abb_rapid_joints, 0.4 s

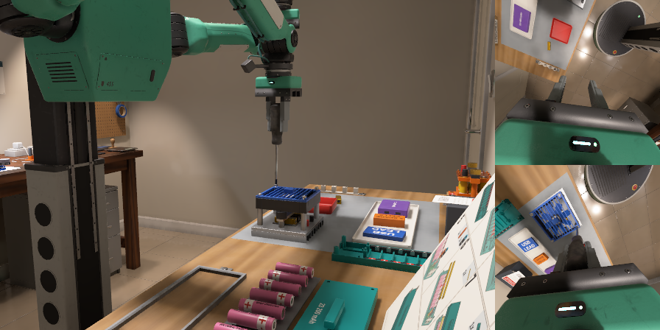R joints 104 -1 -113 94 -76 66 17, 485 121 243, -1 1 -100, -95 30 1, 29. L joints 99 73 -74 129 108 -107 -15, 404 337 441, 0 -1 -100, -96 -28 0, 45. Torso joints 788. Base. Camera 877 -852 309, -43 89 -15, 90 44 -1
T_ROB_R: MoveAbsJ [104.1,-1.4,-113.3,93.7,-75.6,65.8,16.6], vmax, fine, tool0;
T_ROB_R: g_MoveTo 28.8;
T_ROB_L: MoveAbsJ [99.2,73.1,-74.0,128.8,108.4,-106.9,-15.1], vmax, fine, tool0;
T_ROB_L: g_MoveTo 45.3;
Set_torso [788.3];
Set_base [0.0,0.0,0.0];

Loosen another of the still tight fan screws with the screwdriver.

T_ROB_R: MoveAbsJ [101.2,-0.2,-110.4,93.8,-78.9,69.1,-37.3], vmax, fine, tool0;
T_ROB_R: g_MoveTo 0.0;
T_ROB_L: MoveAbsJ [99.3,73.0,-74.0,128.7,108.4,-106.9,-15.1], vmax, fine, tool0;
Set_base [0.1,-0.1,0.0];
